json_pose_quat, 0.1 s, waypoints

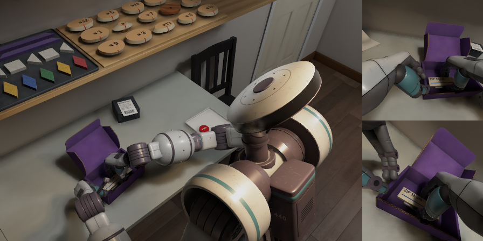R 615 119 836, 1 0 -100, 99 11 1, 35, tips 21 28 153, 30 83 155, 6 83 154. L 577 238 882, 7 -61 -79, -96 -25 11, 24, tips 27 -35 153, 30 -77 154, 6 -81 155. Base. Camera -151 662 2087, 45 -56 -69, -73 -67 7
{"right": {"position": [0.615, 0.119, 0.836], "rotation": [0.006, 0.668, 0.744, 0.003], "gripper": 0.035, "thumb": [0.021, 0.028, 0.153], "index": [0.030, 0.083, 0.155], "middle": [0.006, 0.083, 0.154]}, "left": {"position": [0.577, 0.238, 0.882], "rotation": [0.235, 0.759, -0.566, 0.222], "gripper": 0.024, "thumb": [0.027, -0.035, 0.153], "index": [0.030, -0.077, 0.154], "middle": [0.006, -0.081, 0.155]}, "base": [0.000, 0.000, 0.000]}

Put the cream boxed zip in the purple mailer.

{"right": {"position": [0.617, 0.119, 0.834], "rotation": [0.005, 0.668, 0.744, 0.002], "gripper": 0.045, "thumb": [0.021, 0.022, 0.153], "index": [0.030, 0.090, 0.155], "middle": [0.006, 0.090, 0.155]}, "left": {"position": [0.579, 0.235, 0.870], "rotation": [0.231, 0.760, -0.566, 0.220], "thumb": [0.021, -0.035, 0.153], "index": [0.030, -0.080, 0.155]}, "base": [0.000, 0.000, 0.001]}
